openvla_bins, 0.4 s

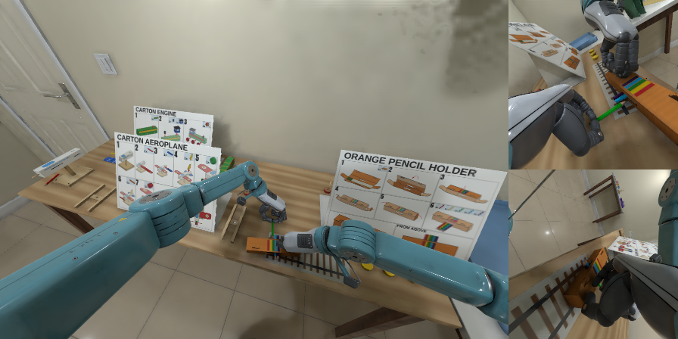R 121 238 542, 4 40 92, -100 -6 7, 5, tips 17 33 106, 18 61 107, 6 43 74. L 69 196 627, -2 88 47, -100 -6 7, 0, tips 18 -37 106, 19 -53 108, 6 -45 63. Base. Head 3 41. Camera 570, 0 -75 -66

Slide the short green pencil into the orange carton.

128 128 128 128 128 128 15 129 127 128 128 128 128 128 128 128 127 139 116 128 128 128 0 128 128 128 128 128 128 128 128 128 128 128 128 128 128
